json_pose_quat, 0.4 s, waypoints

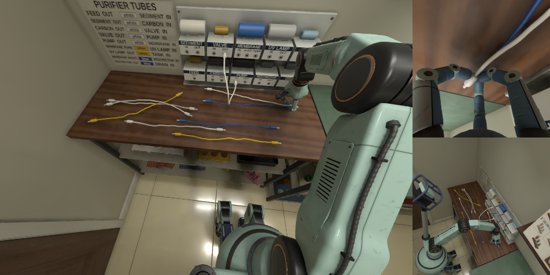R 582 -152 31, 9 -22 -97, 99 -5 11, 8, tips 0 -26 131, 4 -2 133, -5 -2 133. Base. Head 6 60. Camera 45 216 565, 49 5 -87, 10 -100 0
{"arm": {"position": [0.582, -0.152, 0.031], "rotation": [0.112, 0.723, 0.681, -0.041], "gripper": 0.008, "thumb": [0.000, -0.026, 0.131], "index": [0.004, -0.002, 0.133], "middle": [-0.005, -0.002, 0.133]}, "base": [0.000, 0.000, 0.000], "head": [0.098, 1.052]}

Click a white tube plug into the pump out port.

{"arm": {"position": [0.498, -0.109, 0.042], "rotation": [0.122, 0.632, 0.764, -0.034], "gripper": 0.023, "thumb": [0.000, -0.013, 0.124], "index": [-0.020, -0.012, 0.109], "middle": [0.020, -0.011, 0.108]}, "head": [0.098, 1.050]}
